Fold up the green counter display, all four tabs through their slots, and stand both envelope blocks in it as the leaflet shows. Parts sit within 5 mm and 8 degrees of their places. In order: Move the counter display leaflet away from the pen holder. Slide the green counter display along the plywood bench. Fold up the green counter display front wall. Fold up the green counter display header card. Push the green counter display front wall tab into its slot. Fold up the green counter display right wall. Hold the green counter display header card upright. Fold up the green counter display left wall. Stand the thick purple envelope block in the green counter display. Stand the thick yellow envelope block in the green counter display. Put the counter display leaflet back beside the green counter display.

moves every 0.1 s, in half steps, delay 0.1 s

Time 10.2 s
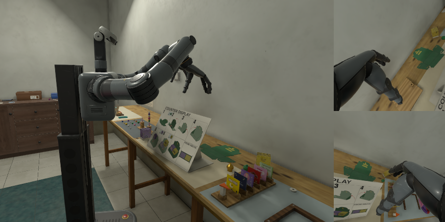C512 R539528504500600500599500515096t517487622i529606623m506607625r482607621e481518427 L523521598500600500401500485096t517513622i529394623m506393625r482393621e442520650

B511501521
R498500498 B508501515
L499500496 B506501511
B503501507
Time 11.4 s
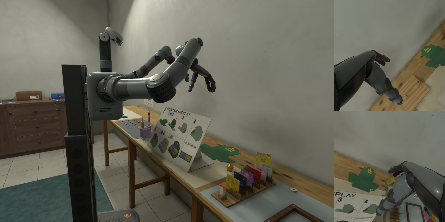C512 R546528517500600500597500524096t517487622i529606623m506607625r482607621e495518435 L523521609500600500403500477096t517513622i529394623m506393625r482393621e438520654

hold
R499500487500502500500 L503504490499498502500t500499500i500501500m500502500r500502500 B500500500
R499500473500506500500 L507510475499496504500t500493502i499507501m500507500r501507500
R501502451500512500500 L515520452496492507500t500489502i499511501m500512500r501512500
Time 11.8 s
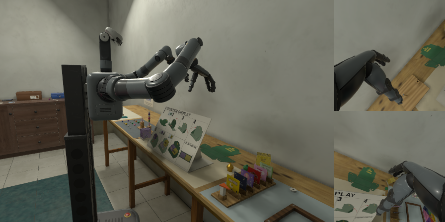C512 R546528516500600500597500523096t517487622i529606623m506607625r482607621e495518434 L523522608499600499403499476096t517512622i529395624m506394625r482394621e438520654

R500504430500516500500 L521528429494488513500t500486501i499514501m500512500r501512500e560492470
R500502413500518500500 L524532417494486515500t500487500i499512500m500512500r501512500e558478468
R502502405500520500500 L524532417494486513500t500490500i499512500m500512500r501512500e555468463
R500502401499522502500 L524534419494486513500t500489500i499511500m500512500r501512500e554474461
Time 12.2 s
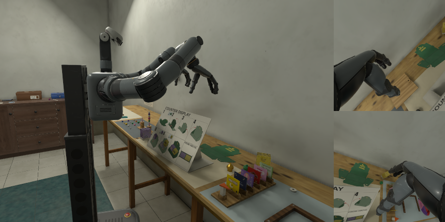C512 R546529500500600501599500510096t517487622i529606623m506607625r482607621e486517425 L527528593490599495406489468068t517496624i527412625m506410625r484410621e449518649

R498502400499524502500 L524534419492486514500t500489500i499506500m500511500r501511500e555476455
R499502402500524500500 L526536416492486514500m500501500r500505500e555480450
R500502405498522499500 L527538412492486514500t500501500i500502500m500501500e555474442
R500502413498520499500 L526538412492486514500t500498500i500504500m500503500r500502500e554484438
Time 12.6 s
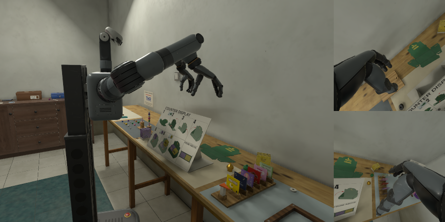C512 R546529478500600501600500493096t517487622i529606623m506607625r482607621e468509416 L533536575480597489412477459049t517485624i527420625m506419625r485421621e462512639

R499502425500518500500 L524534417493486513500t500492499i500506499
R500500446500514500500 L523536421493486513500t500499500i500502500m500502500
R501498465500508500500 L522536425494486513500t500495500i500503500m500502500
R502500484 L515540434495488511500t500502500i500499500m500501500
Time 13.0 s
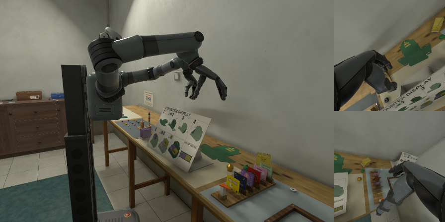C512 R546529464500600500598500481096t517487622i529606623m506607625r482607621e450492416 L537544556471594481420465451042t517482624i526424625m506423625r485423621e473511624

L507542444495492509500i500499500
L492544459
R498498501 L484544475498498501500m500499500
L485532488498498499500t500501500
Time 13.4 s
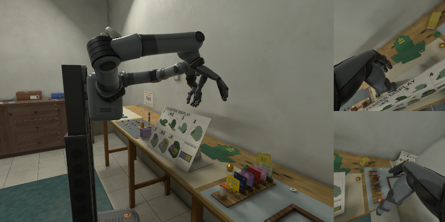C512 R547530462500600500598500481096t517487622i529606623m506607625r482607621e449490417 L538553545466591478425459448043t517483623i526423625m506423625r485423621e479515615

L489518495
L495510497
hold
L500500500
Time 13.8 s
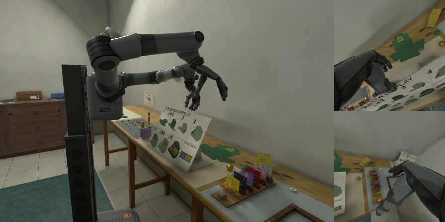C512 R547529462500600500598500481096t517487622i529606623m506607625r482607621e448490417 L536557544467591477425459448044t517483623i526423625m506423625r485423621e479518615

hold
hold
hold
L499504498t500495500i500505500m500505500r500505500
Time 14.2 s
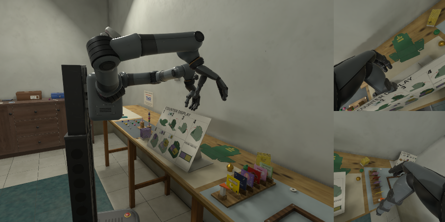C512 R547529462500600500598500481096t517487622i529606623m506607625r482607621e448490417 L536557544467591477425459448044t517483623i526423625m506423625r485423621e479518615

L493510496
L487518493t500495500i500505500m500505500r500505500
L484526492t500496500i500505500m500505500r500505500e499502502
L480532489t500496500m500505500e499510504
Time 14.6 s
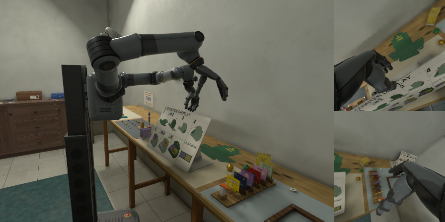C512 R547530462500600500598500481096t517487622i529606623m506607625r482607621e448490417 L534560542467591477425459448034t517479624i526429625m506428625r485428621e479519616

L478532488t500499500i500501500m500501500e499514504
R500500500 L478530488500502500500t500495499i500503499m500502499
L482528491t500499500i500501500m500501500
L486522492t500497500i500502500
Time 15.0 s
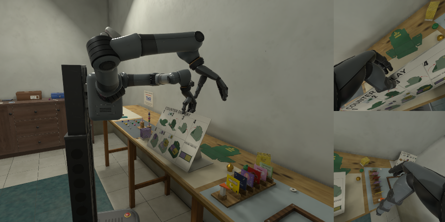C512 R547530462500600500598500481096t517487622i529606623m506607625r482607621e448490417 L530567540467591477425459448026t517475623i525432624m506431624r485432621e479521617

L491514495t500492498i500504499m500503499
L494506498t499500500i500499500m500499500
L498502499m500499500
Lt500505501
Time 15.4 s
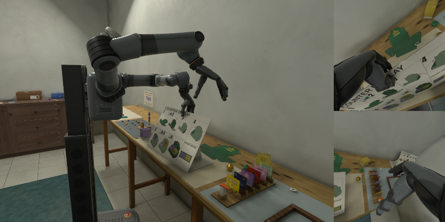C512 R547530462500600500598500481096t517487622i529606623m506607625r482607621e448490417 L528569539466591477425459448021t517471623i525434624m506433624r486432621e478523617

Lt500499501i500501501m500502501r500503500
Lt500496500i500504500m500504500r500505500
Lt500495500i500505500m500505500r500505500
Lt500495500i499506500m500505500r500505500
Lt500496500m500505500r500505500
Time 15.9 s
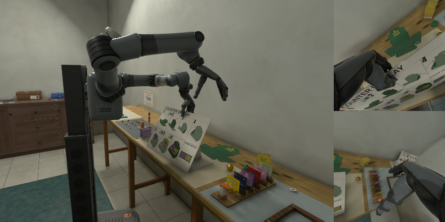C512 R547530462500600500598500481096t517487622i529606623m506607625r482607621e448490417 L528569539466591477425459448018t516471623i525435625m506435625r486436621e478523617

Lt500501500i500505500m500505500r500505500
Li499506500m500505500r500505500
Li499506500m500505500r500506500
Li499506500m500505500r500506500
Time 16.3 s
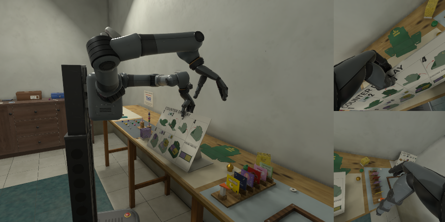C512 R547530462500600500598500481096t517487622i529606623m506607625r482607621e448490417 L528569539466591477425459448011t516470624i525441625m506441625r486442621e478523617

Li500505500m500505500r500505500
Lt501495499i500503499m500501499
Lt501486497i499507497m500503498
Lt500495500i500501500m500502500
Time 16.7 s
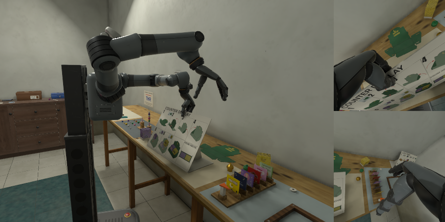C512 R547530462500600500598500481096t517487622i529606623m506607625r482607621e448490417 L528569539466591477425459448005t517470623i524448625m506447625r487448621e478523617

Lt501494499i500504499m500502500r500504500
Lt502486495i499510496m500504499
Lt503477490i499515492m500506496r500505498
Lm500505497r500506497
Lt503477491i499515494m500506498
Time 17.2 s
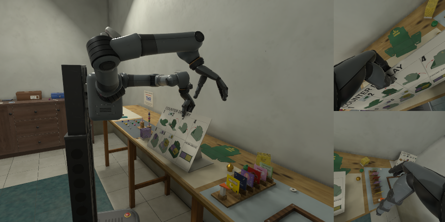C512 R547530462500600500598500481096t517487622i529606623m506607625r482607621e448490417 L528569539466591477425459448000t517464623i524451624m506450623r487450622e478523617

Lm500506498r500505498
hold
Li499515493
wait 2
L493496496
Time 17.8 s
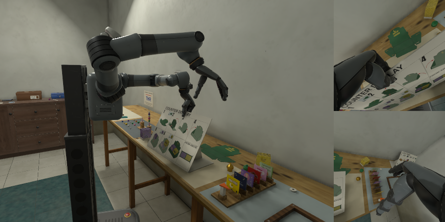C512 R547530462500600500598500481096t517487622i529606623m506607625r482607621e449490417 L528569539467591477425459448000t517465623i524451624m506451624r487450622e478523617

L486492490500504500500
L479488484500506500500
L472484480500508500500
L467480477500508500500
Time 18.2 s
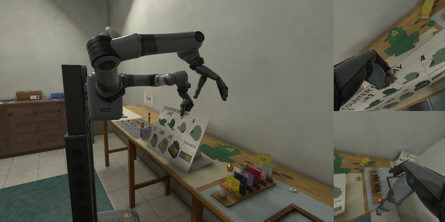C512 R547530462500600500598500481096t517487622i529606623m506607625r482607621e449490417 L525568537466591478423459451000t517465623i524451624m506451624r487451621e479523617

L469476477502508501500
L476464483501508502500
L486448492499508502500e499454496
L506432510e492438506
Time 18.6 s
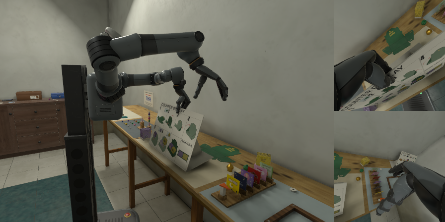C512 R547530462500600500598500481096t517487622i529606623m506607625r482607621e448490417 L519562533464591480421459455000t517465623i524451624m506451624r487452621e479521615

L528424528500502500500e489448510
L541426540500502500500t504475490i499515493m500504498r500502499
L546432543e488460507
L545436541e486452505
